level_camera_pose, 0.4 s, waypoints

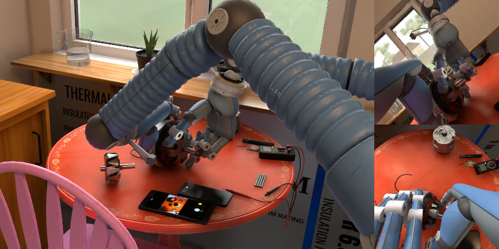R 12 598 1201, -67 66 -34, 45 72 53, 74, tips 26 9 197, 26 147 199, 11 70 119, -18 65 107. L -49 581 1244, 15 77 62, -41 62 -67, 124, tips 25 -6 198, 36 -161 199, 6 -150 199, -22 -149 193. Camera 671, 2 39 92, 100 -5 0
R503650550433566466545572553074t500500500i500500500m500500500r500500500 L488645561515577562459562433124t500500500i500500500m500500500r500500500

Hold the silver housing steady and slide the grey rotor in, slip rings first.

R503651551433566466544573552080i500511499m499500500 L488646561515578561459561432110t503497501i500503501m501504500
